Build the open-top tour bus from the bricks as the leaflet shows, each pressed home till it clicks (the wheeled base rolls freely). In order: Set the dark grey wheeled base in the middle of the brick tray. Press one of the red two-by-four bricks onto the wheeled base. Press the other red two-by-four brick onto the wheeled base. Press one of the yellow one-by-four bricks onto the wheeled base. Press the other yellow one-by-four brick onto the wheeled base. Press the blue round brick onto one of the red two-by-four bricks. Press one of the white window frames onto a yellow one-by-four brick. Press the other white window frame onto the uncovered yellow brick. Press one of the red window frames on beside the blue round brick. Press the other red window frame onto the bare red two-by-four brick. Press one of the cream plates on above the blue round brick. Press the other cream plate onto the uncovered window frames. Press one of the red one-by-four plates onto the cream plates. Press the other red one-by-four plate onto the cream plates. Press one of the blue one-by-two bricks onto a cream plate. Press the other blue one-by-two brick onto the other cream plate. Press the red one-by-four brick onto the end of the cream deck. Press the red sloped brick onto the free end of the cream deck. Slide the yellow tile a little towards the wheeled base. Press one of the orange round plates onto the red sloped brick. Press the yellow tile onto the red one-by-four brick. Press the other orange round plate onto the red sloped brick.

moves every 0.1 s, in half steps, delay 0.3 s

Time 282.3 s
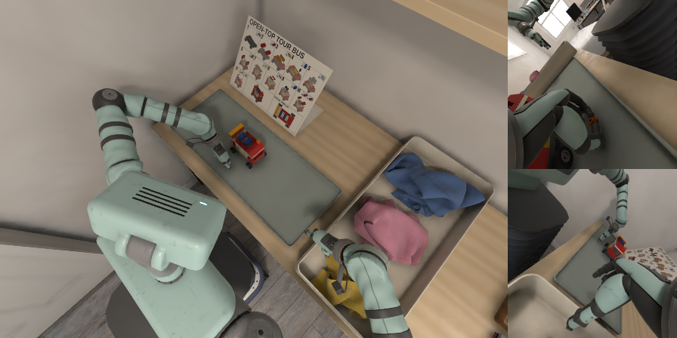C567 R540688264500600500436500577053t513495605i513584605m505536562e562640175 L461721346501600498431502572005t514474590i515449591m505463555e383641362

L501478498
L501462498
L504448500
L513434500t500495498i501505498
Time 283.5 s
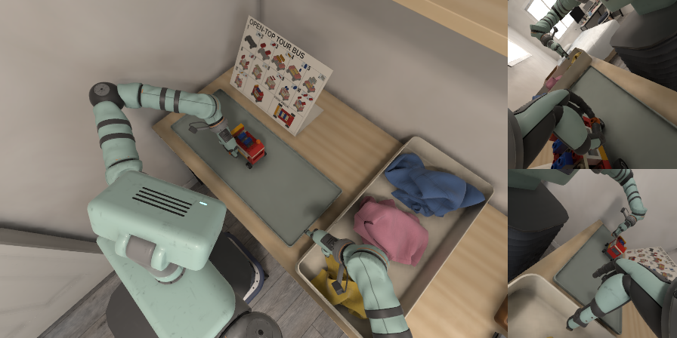C567 R540688264500600500436500577053t513495605i513584605m505536562e562640175 L472695346501600498431502572005t515474590i515450592m505462552e387634362

L535494501
L518498499
hold
hold
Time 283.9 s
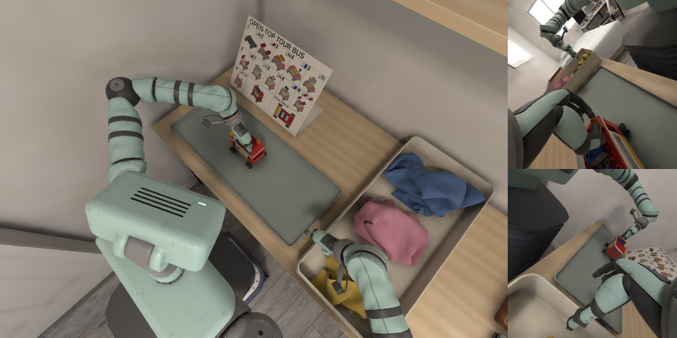C567 R540688264500600500436500577053t513495605i513584605m505536562e562640175 L485688346502600498432503573005t515474590i515450592m505462552e399634365

L496498498
hold
hold
L498498499493500497500
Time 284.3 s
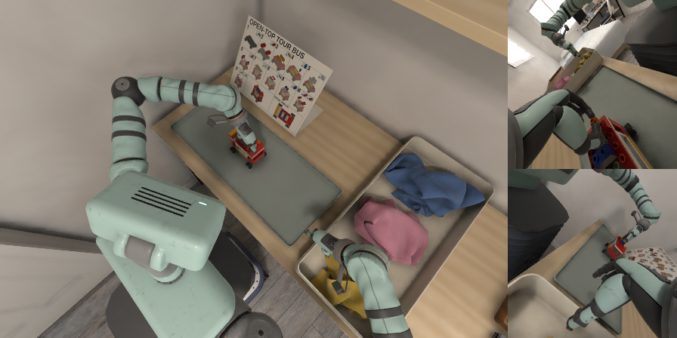C567 R540688264500600500436500577053t513495605i513584605m505536562e562639175 L488688346502600498432503573005t515474590i515450592m505462552e401634366

L497500501483500494500
L499500502478500494500
L500502500478498494500
L498506499
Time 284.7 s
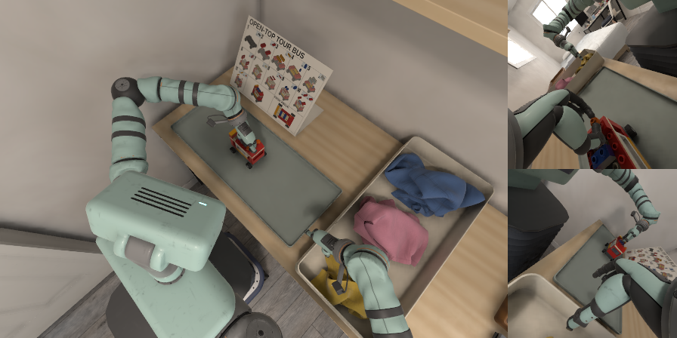C567 R540688264500600500436499577053t513495605i513584605m505536562e562639175 L488688346503600494432507573005t515474590i515450592m505462552e400635366

L498508499496500498500
L498506499
L498504499
L499504497
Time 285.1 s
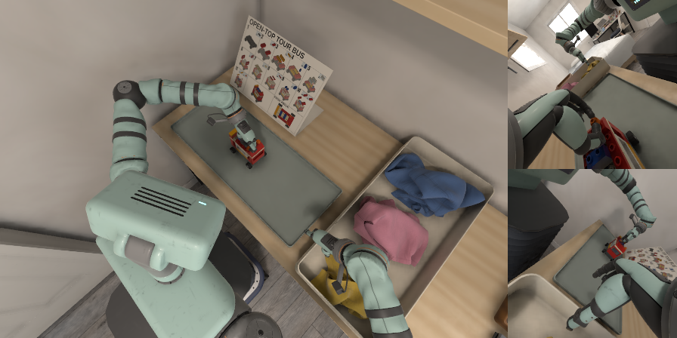C567 R540688264500600500436500577053t513495605i513584605m505536562e562639175 L488689346507598482432518571005t515474590i515450592m505462552e400638366

L499504497
hold
hold
Lt500497499i501504498
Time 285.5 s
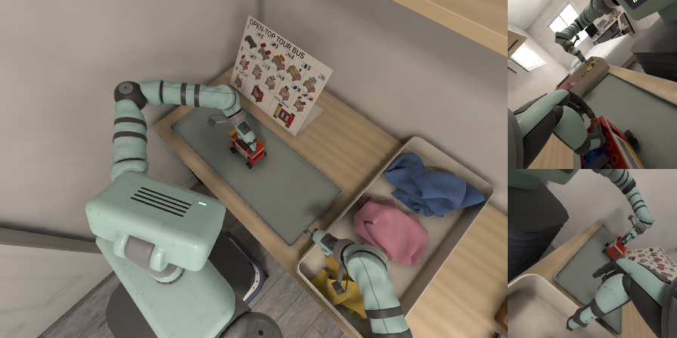C567 R540688264500600500436500577053t513495605i513584605m505536562e562639175 L488691346507598482432518571005t515474590i515450592m505462552e400639366

L496502498t500499500i500501499
Lt500501500i500499500
L498498499t500501500
Lt500502500i500498501
L498496499t500503500i500497500
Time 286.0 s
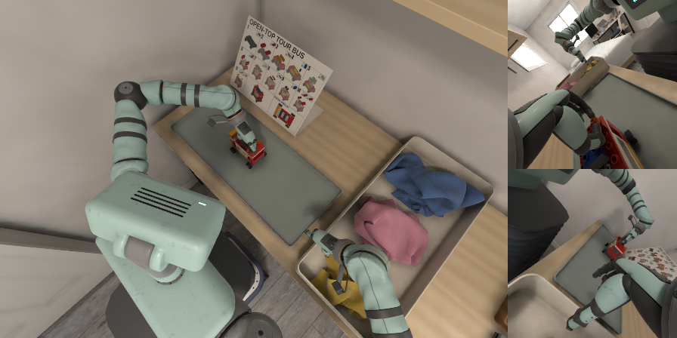C567 R540688264500600500436500577053t513495605i513584605m505536562e562640175 L488691346507598482432518571005t514474590i515450591m505462552e400639366

L498494499t499506500i499493500m500500502
Lt500504500m500501505
L499490497
L499486497502500501500m500500505
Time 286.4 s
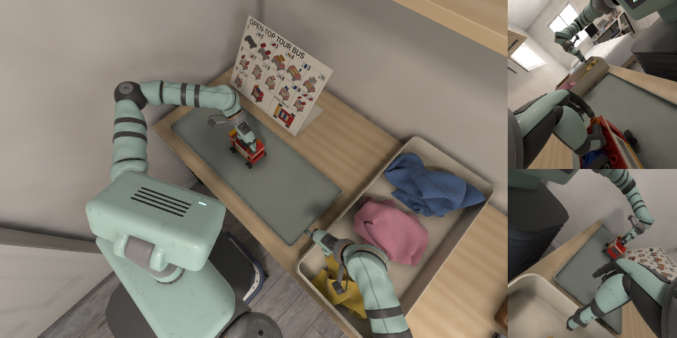C567 R540688264500600500436500577053t513495605i513584605m505536562e562639175 L488691346507598482432518571008t514476590i515447592m505462552e400639366

L503484493510500502500m500500505
L510484487519500507500
L515488483524498509500m500501503
L515494483523498508500
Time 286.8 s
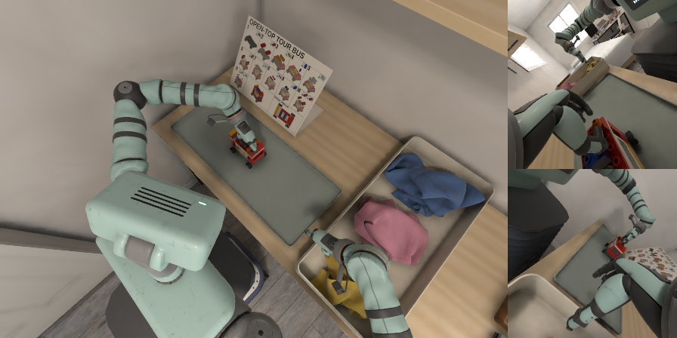C567 R540688264500600500436500577053t513495605i513584605m505536562e562639175 L488690346506598482432517571015t514479590i514442592m505463557e400639366

L508496488514500504500m500500501
L502496496
R498496499
L498498499500500500500
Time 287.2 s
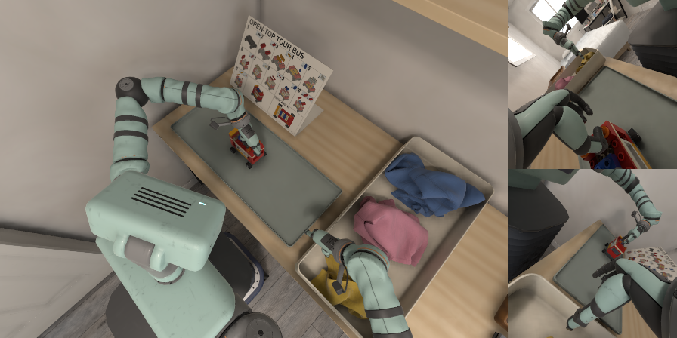C567 R540688264500600500436500577053t513495605i513584605m505536562e562639175 L491688343501600498431502572014t514479590i514442592m505464562e404634366

hold
L497502497
L495506496
L496508498
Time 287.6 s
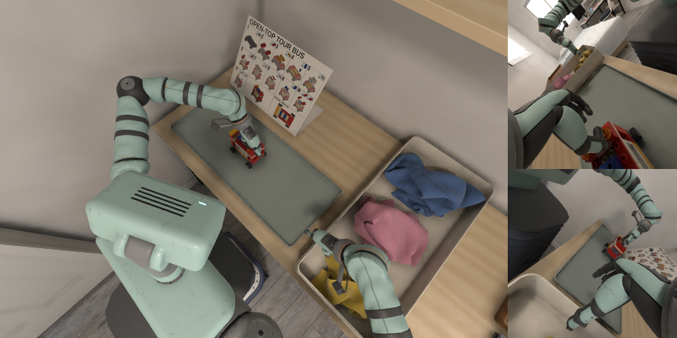C567 R540688264500600500436500577053t513495605i513584605m505536562e561639175 L491688343500600500431500572014t514479590i514442592m505463562e405634366

L498506499e506498501
Re503498503 L498506499
L498508499
Lt500501501
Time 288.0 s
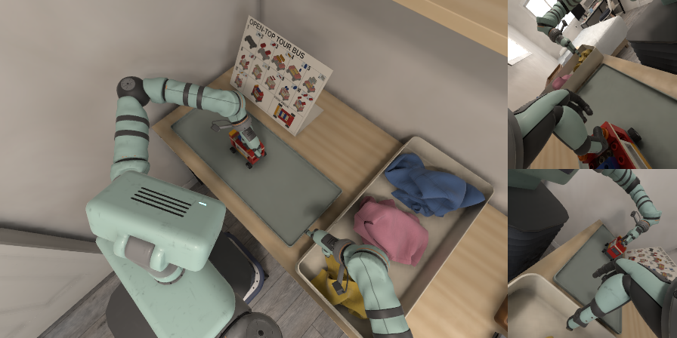C567 R540688263500600500436500577053t513495605i513584605m505536562e562639175 L491689343500600500431500572014t514479590i514442592m505463562e405635366

L497504501
Lt500502502
Lt500503503
hold
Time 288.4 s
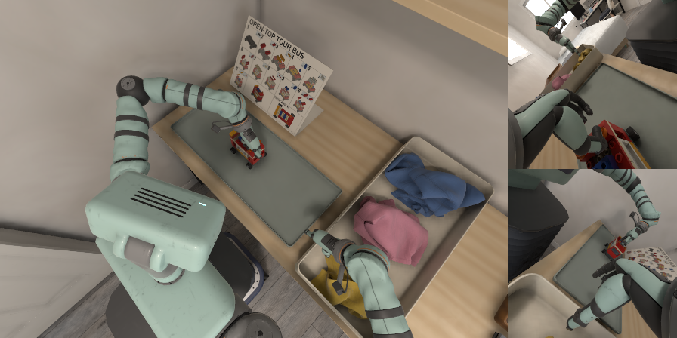C567 R540687263500600500436499577053t513495605i513584605m505536562e561639175 L491690343500600500431500572013t514478589i514442592m505463562e405634366

hold
L498500499t500503503
L498496499
L498492499t500503503
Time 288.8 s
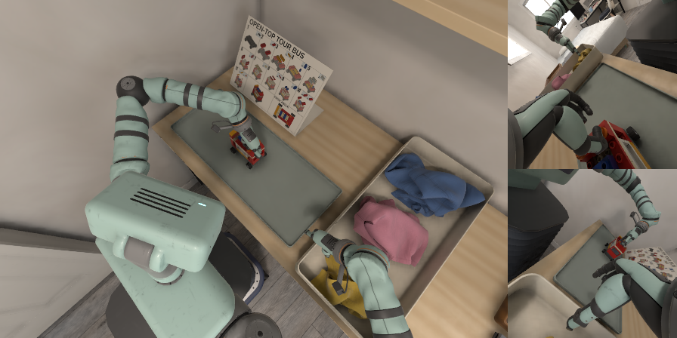C567 R540688263500600500436499577053t513495605i513584605m505536562e561639175 L491690343500600500431500572014t514479589i514442592m505463562e405634366

L498490499500500500500
L498490499
Lt500499499
Lt500498498
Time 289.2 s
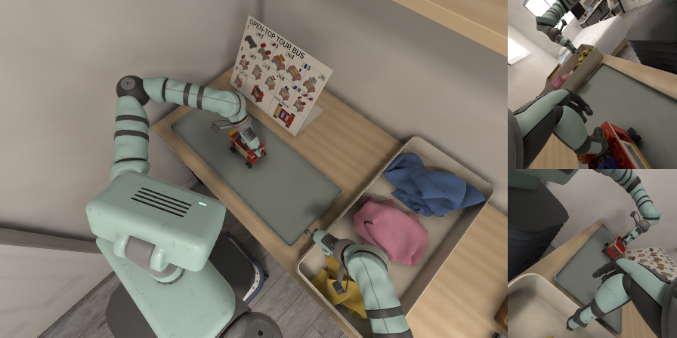C567 R540688264500600500436500577053t513495605i513584605m505536562e561639175 L491690343500600500431500572015t514480591i514442592m505463562e405633366

hold
L498496499t499501499i499497500
L498490499t499508500i499492500
L502480501t499509500i499490500
L516476509500498500500t499507500
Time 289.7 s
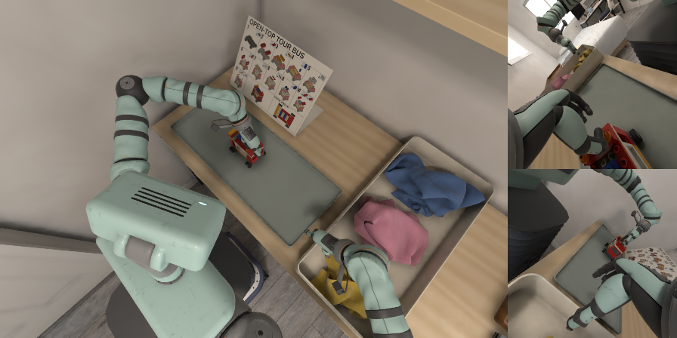C567 R540688264500600500436500577053t513495605i513584605m505536562e561639175 L491689343500600500431500572016t514481591i514442592m505463562e405633366

L535476520
L558482536500496500500
L578488547
L584494552500496500500
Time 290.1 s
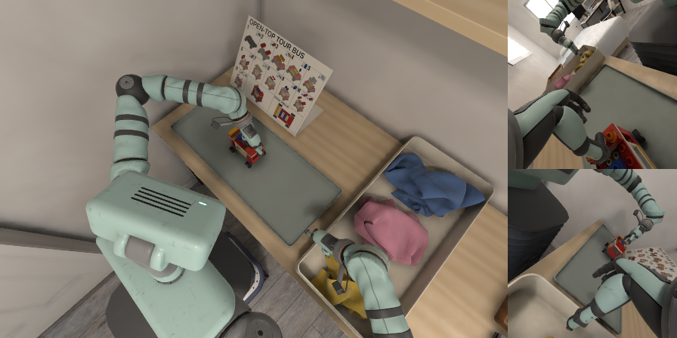C567 R540687263500600500436500577053t513495605i513584605m505536562e561639175 L492685344500600500430500572028t513489591i513432592m505463562e406632366

L584500552501496498500
L579504548503496499500
L570508543503494499500e582536485
L553514533e566544486
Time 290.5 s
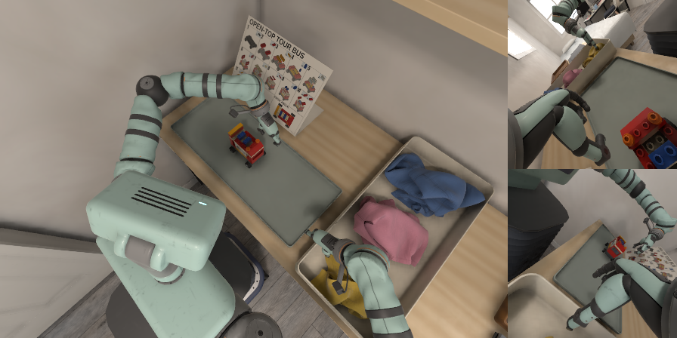C567 R540688264500600500436500577053t513495605i513584605m505536562e561639175 L508683354499600499429500570030t513490591i513431592m505463562e421635366

L534520522501496498500
L515512511
hold
hold
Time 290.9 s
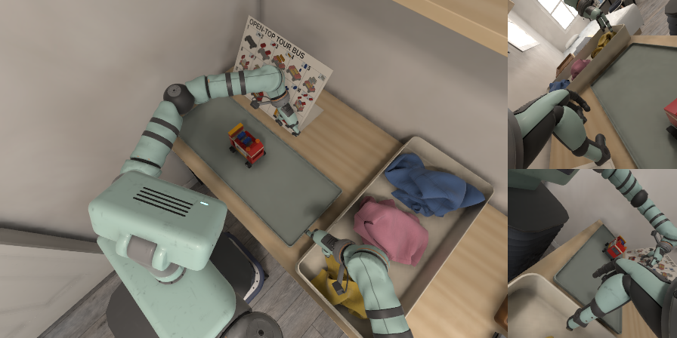C567 R540688263500600500436500577053t513495605i513584605m505536562e561639175 L524686363499600499427500568030t513490591i513431592m505463562e438642364

hold
hold
hold
hold
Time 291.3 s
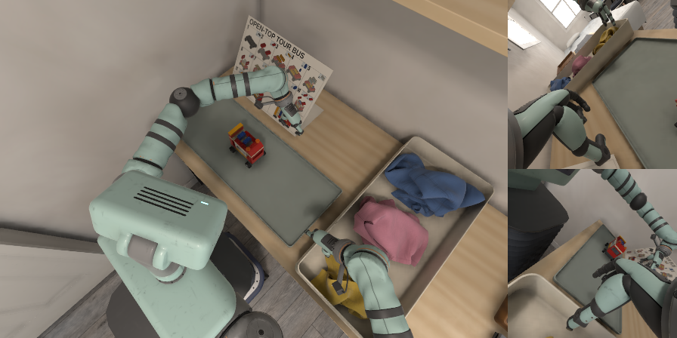C567 R540687263500600500436500577053t513495605i513584605m505536562e561639174 L526687364500600500426500567030t513490591i513431592m505463562e440643363

hold
L498496499
hold
hold
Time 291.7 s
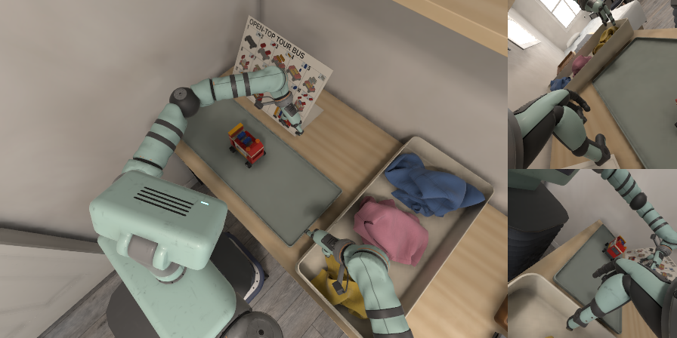C567 R540688264500600500436499577053t513495605i513584605m505536562e561639175 L526688364500600500426500567030t513490591i513431592m505463562e440644363

hold
hold
hold
hold
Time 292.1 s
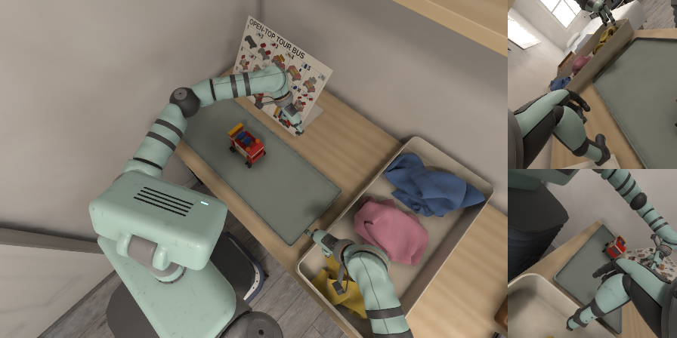C567 R540688263500600500436500577053t513495605i513584605m505536562e561639175 L526688365500600500426500567030t513490591i513431592m505463562e440644363

hold
hold
hold
hold
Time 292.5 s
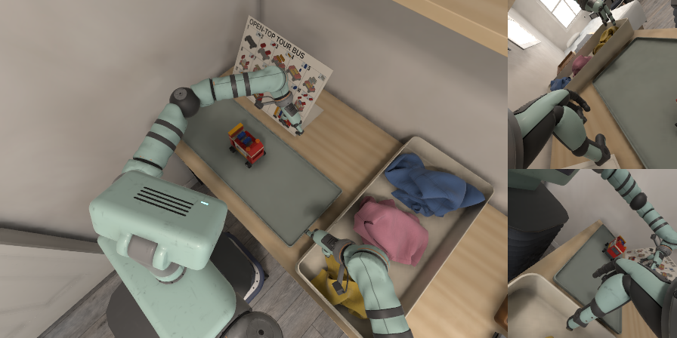C567 R540688263500600500436499577053t513495605i513584605m505536562e561639175 L526688365500600500426500567030t513490591i513431592m505463562e440644363

done
